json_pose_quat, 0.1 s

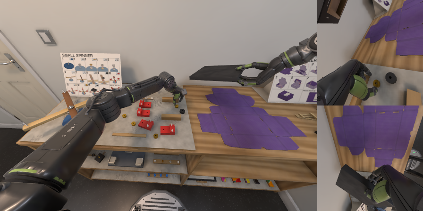R 582 -340 286, 60 76 -26, -16 -20 -97, 13, tips 15 31 124, 22 59 125, 5 59 125, -13 59 121, -27 60 109. L 624 -94 56, 0 0 -100, -71 71 0, 21, tips 15 -22 125, 15 -72 126, 6 -43 74, -10 -40 66, -22 -39 60. Base. Head 3 44. Camera 106 2 514, 72 4 -69, 5 -100 0
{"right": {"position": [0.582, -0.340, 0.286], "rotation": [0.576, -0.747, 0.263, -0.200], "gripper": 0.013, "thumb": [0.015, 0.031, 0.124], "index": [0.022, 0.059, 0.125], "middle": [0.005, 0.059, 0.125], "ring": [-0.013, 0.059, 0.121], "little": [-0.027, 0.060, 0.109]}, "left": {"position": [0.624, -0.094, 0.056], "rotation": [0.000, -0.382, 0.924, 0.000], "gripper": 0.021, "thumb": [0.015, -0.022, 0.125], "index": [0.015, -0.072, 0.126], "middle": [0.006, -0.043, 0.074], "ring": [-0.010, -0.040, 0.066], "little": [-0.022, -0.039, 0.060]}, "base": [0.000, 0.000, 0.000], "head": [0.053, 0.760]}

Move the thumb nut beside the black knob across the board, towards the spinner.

{"right": {"position": [0.583, -0.339, 0.286], "rotation": [0.578, -0.746, 0.263, -0.200], "gripper": 0.000, "thumb": [0.019, 0.068, 0.106], "index": [0.020, 0.038, 0.116], "middle": [0.005, 0.049, 0.121], "ring": [-0.012, 0.055, 0.119]}, "left": {"position": [0.624, -0.093, 0.056], "middle": [0.006, -0.044, 0.074], "ring": [-0.010, -0.040, 0.067], "little": [-0.021, -0.039, 0.060]}}
